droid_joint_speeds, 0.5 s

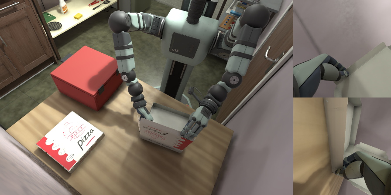R joints 122 13 22 104 -16 18 -111, 582 -48 26, 71 -4 -70, 4 100 -1, 0, tips 12 33 105, 18 45 105, 3 45 106, -10 41 103. L joints 150 0 -1 109 -24 39 -3, 637 113 250, 64 -35 -68, -72 2 -70, 0, tips 13 -35 105, 14 -46 105, 2 -44 106, -11 -43 103. Torso joints 625. Base. Camera 939 41 800, -57 -14 -81, -35 93 8

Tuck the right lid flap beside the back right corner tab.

[0.02, 0.01, 0.00, 0.01, 0.01, -0.02, 0.02, 0.81, -0.001, -0.022, 0.000, 0.000, 0.020, 0.001, 0.000, 0.020, -0.001, 0.000, 0.021, 0.000, 0.05, -0.01, 0.01, 0.02, 0.05, -0.07, 0.05, 0.81, 0.000, 0.023, 0.000, 0.003, -0.025, 0.002, 0.000, -0.020, 0.000, 0.000, -0.021, 0.001, 0.000, 0.000, 0.000, 0.000]
